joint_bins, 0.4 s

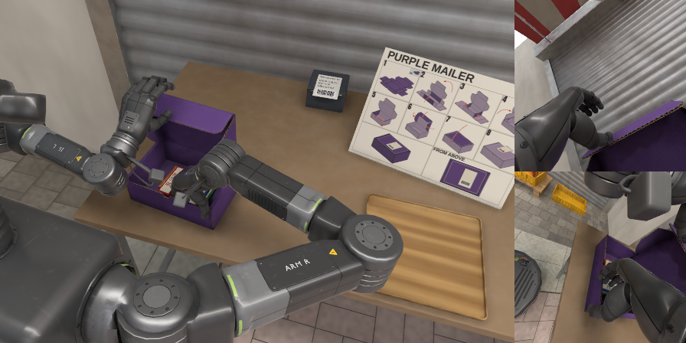R joints 84 49 -85 124 79 -57 4, 376 -75 876, -1 -5 -100, 31 95 -5, 52, tips 15 13 124, 21 80 125, 4 80 125, -13 80 122, -28 83 110. L joints 79 29 -94 127 -37 -96 89, 509 34 1057, 95 -5 -32, -32 1 -95, 48, tips 15 -15 125, 21 -78 125, 4 -78 125, -13 -78 122, -28 -80 109. Torso joints 238. Base. Camera -135 -420 1651, 64 23 -74, 35 -94 1

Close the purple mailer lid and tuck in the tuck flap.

128 128 128 128 128 128 128 151 128 128 128 128 128 128 128 128 128 128 128 128 128 128 128 137 124 158 130 209 127 111 144 128 128 128 128 128 128 128 128 128 128 128 128 128 128 128 128 128 128 128
